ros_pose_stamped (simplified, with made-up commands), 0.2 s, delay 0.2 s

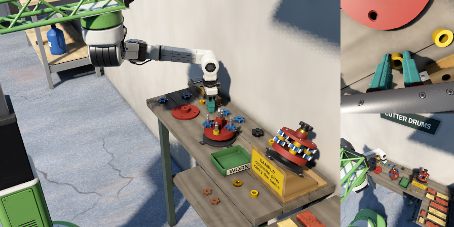R 807 102 14, 0 0 -100, 34 94 0, 23. Base. Camera -23 -1310 990, 34 78 -52, 90 -44 -7
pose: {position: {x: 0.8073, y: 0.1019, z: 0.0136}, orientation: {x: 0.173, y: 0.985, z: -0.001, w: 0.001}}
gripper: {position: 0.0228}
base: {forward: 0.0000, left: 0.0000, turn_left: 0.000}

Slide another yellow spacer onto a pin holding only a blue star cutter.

pose: {position: {x: 0.7845, y: 0.0672, z: 0.0490}, orientation: {x: 0.174, y: 0.985, z: -0.001, w: 0.000}}
gripper: {position: 0.0133}
base: {forward: 0.0001, left: 0.0000, turn_left: 0.000}
